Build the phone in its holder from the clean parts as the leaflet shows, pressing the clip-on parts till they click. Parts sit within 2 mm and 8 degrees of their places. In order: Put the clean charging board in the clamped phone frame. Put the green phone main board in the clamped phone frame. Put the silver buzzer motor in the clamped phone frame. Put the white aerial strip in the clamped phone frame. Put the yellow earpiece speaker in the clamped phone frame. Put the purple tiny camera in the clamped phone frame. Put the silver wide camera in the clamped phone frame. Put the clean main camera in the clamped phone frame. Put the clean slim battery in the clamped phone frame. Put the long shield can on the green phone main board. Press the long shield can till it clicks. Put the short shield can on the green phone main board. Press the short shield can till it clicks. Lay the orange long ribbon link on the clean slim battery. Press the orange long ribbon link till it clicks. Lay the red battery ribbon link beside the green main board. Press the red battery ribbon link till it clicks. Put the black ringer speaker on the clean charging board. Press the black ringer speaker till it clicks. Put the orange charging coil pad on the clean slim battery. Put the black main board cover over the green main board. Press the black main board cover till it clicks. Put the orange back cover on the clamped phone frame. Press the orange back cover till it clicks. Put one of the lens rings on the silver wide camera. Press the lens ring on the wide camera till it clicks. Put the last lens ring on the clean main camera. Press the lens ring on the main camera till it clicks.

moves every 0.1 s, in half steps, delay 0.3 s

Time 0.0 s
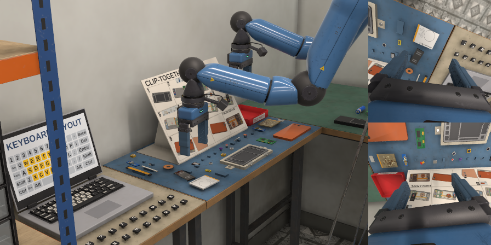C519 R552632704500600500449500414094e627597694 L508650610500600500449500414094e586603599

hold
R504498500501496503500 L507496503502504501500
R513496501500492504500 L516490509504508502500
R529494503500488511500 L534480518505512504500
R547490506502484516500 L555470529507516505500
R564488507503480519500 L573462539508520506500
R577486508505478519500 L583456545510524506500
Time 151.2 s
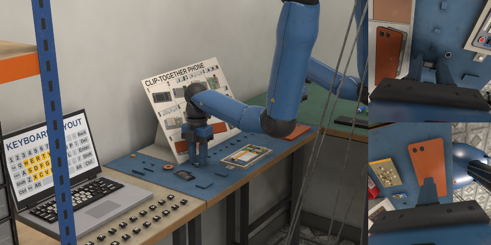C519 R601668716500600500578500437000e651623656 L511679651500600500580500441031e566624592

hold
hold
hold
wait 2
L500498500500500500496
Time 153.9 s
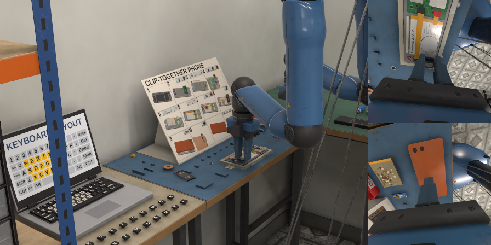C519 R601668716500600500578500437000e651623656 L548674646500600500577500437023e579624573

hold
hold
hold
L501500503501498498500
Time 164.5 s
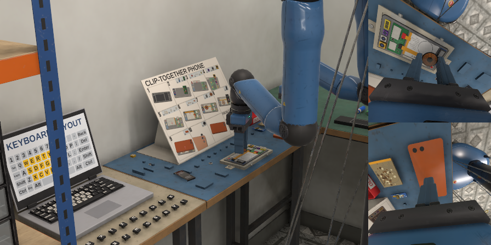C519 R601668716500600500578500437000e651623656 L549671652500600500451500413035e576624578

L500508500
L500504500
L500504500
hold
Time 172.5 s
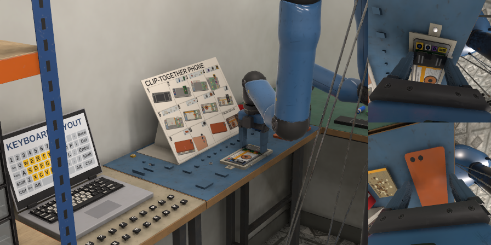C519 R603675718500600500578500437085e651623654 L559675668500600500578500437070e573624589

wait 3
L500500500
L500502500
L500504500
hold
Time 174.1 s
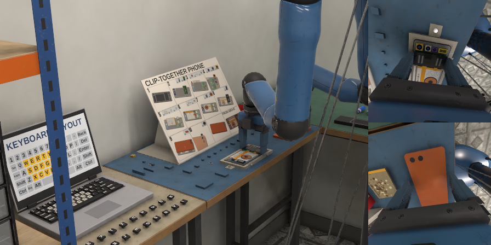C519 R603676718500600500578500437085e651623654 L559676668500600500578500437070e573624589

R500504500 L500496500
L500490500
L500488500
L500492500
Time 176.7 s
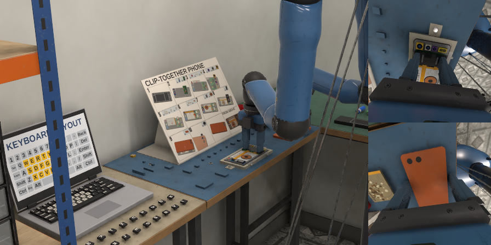C519 R604679717500600500578500437085e652623654 L559675668500600500578501437044e573624590

hold
hold
R497502507
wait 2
L502528501
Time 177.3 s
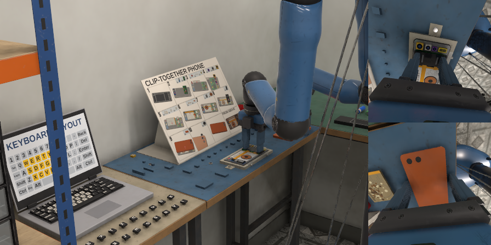C519 R604679718500600500578500437085e651623654 L559676668500600500578501437044e573624590

hold
R498500504500500500489
L502516501
L502502501
L502488501
L500472500
L481456494
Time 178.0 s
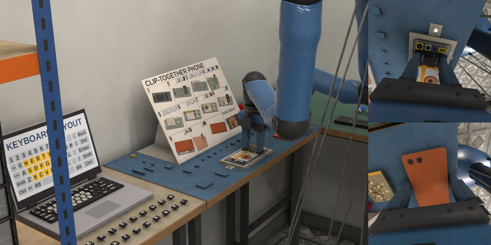C519 R603679718500600500578500437085e651623654 L559675668500600500578500437044e573624590

L453446487
R498490499500500500495 L422460479
R498478499 L398484475
R490460492 L386498472
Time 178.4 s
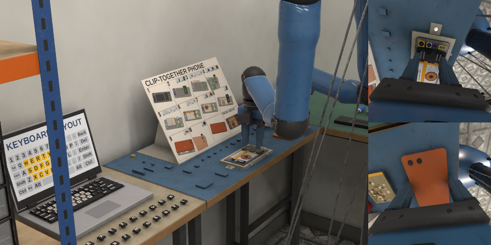C519 R604679718500600500578500437077e651623654 L556668667500600500577500437044e573624590

R479446478 L385502470
R459456453 L391504470
R438478429 L400504474
R430494419 L428510481
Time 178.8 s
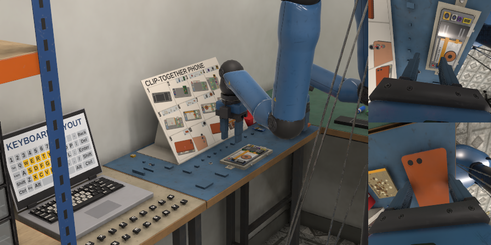C519 R602673717500600500577500437077e652623655 L533665661501600500578500437044e569624592

R426500417 L459518489
R426502417 L483516495
R426502417
R426502417
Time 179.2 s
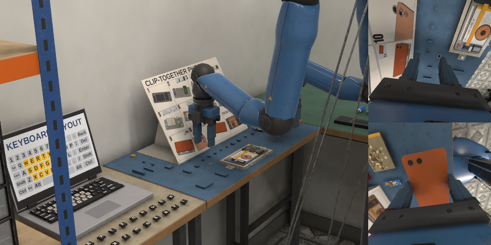C519 R589668702501600501578500437077e654623660 L515666656500600500578500437044e564623595

R427502416
R425500415
R424502417
R433512427
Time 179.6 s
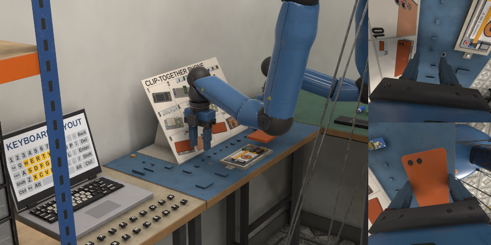C519 R572668684500600501578500437077e647624666 L514668656500600500578500437044e564623595

R445524438
R466530462
R486530486
R497524497
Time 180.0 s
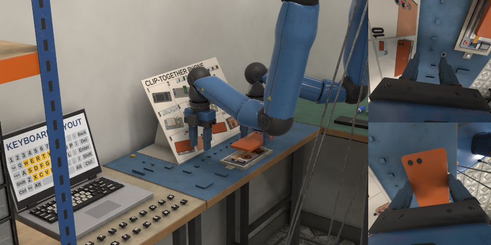C519 R558670667500600501578500437077e635624666 L514668656500600500578500437044e564623595

R500514500
R500506500
R500504500
hold
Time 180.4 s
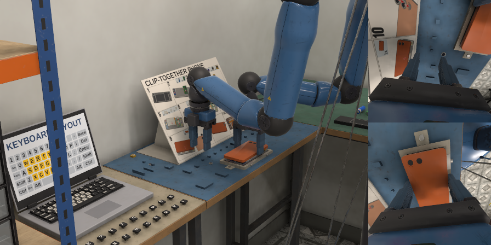C519 R554676663500600500578500437077e634624666 L514668656500600500578500437044e564623595

hold
R499500502
hold
hold
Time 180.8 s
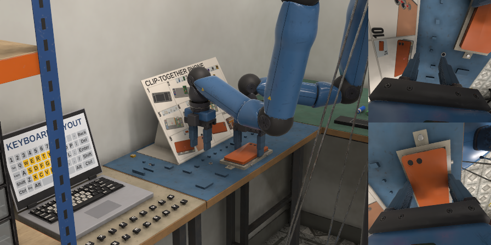C519 R555676663500600500578500437077e634624666 L514668656500600500578500437044e564623595

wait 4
R499502502
hold
R499502502
hold
hold
R499502502502500501510
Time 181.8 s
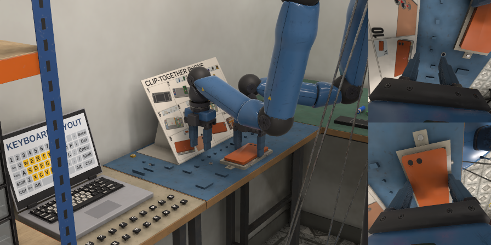C519 R555677663500600500578500437077e634624666 L514668656500600500578500437044e564623595

R499502502502500501504
R499498502
R499492502
R500486500
R500486500
R499490497500500500460
R499496497500500500460
R498500495500500500460
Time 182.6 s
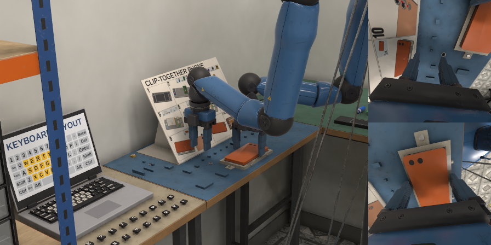C519 R554675663500600500578500437087e634624666 L514668656500600500578500437044e564623595

R494500493500500500461
R492500492
R493500491
R493500491
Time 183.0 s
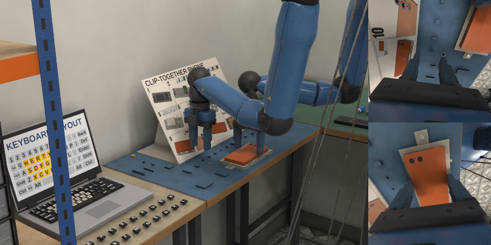C519 R554674662500600500578500437062e633624666 L514668656500600500578500437044e564623595

R496498494
R497500497
R498504499
R500508500
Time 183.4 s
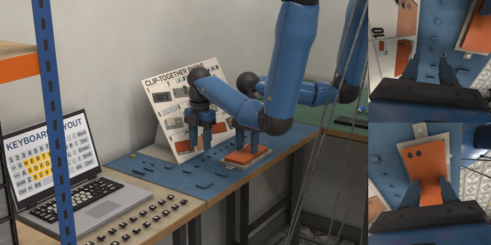C519 R552674661500600500578500437044e632624666 L514668656500600500578500437044e564623595

R500510500
R500514500
R500520500
R500524500
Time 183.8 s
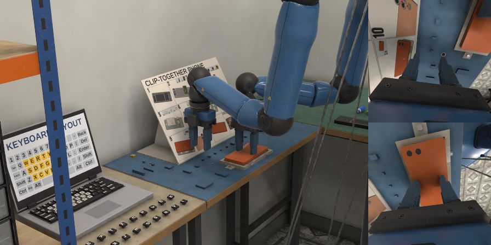C519 R552674660500600500578500437044e631624666 L514668656500600500578500437044e564623595

R500530500
R500532500
hold
hold
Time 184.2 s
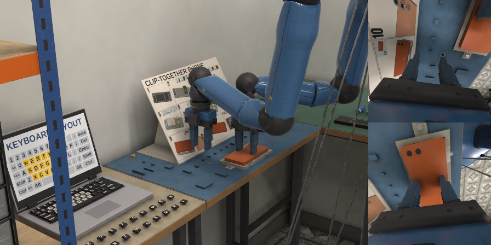C519 R552675660500600500578500437044e631624666 L514667656500600500577500437044e564623595

R500534500
R500536500
R500538500
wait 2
R500526500
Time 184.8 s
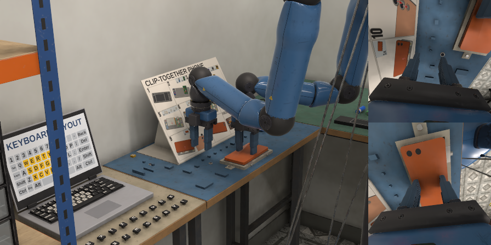C519 R552675660500600500578500437044e631624666 L514667656500600500578501437044e564623595

R500516500
R500508500
R500500500
R500498500
